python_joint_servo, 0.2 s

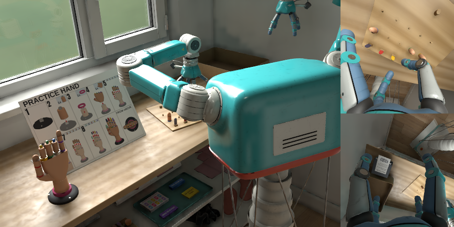R joints 130 78 -93 92 -57 105 131, 438 -324 328, 0 0 -100, 0 100 0, 126, tips 0 -73 123, 72 0 123, 0 72 123, -72 0 123. L joints 93 48 -66 106 -82 96 71, 437 125 128, 0 1 -100, 99 -12 0, 28, tips 0 21 123, 96 0 108, 0 -20 123, -96 0 108. Torso joints 299. Base. Camera -936 692 797, 84 -28 -46, -35 -93 -7
right.servo_j([2.261, 1.363, -1.628, 1.604, -1.000, 1.829, 2.294])
right.gripper.move(0.126)
right.move_thumb(0.000, -0.073, 0.123)
right.move_index(0.072, 0.000, 0.123)
right.move_middle(0.000, 0.072, 0.123)
right.move_ring(-0.072, 0.000, 0.123)
left.servo_j([1.619, 0.829, -1.150, 1.844, -1.437, 1.683, 1.240])
left.gripper.move(0.028)
left.move_thumb(0.000, 0.021, 0.123)
left.move_index(0.096, 0.000, 0.108)
left.move_middle(0.000, -0.020, 0.123)
left.move_ring(-0.096, 0.000, 0.108)
torso.move(0.299)
base.move(0.000, 0.000, 0.000)

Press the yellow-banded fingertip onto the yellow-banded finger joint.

left.servo_j([1.638, 0.687, -1.185, 1.691, -1.489, 1.659, 1.205])
left.move_thumb(0.000, 0.020, 0.123)
left.move_index(0.095, 0.000, 0.109)
left.move_middle(0.000, -0.021, 0.123)
left.move_ring(-0.096, 0.000, 0.109)
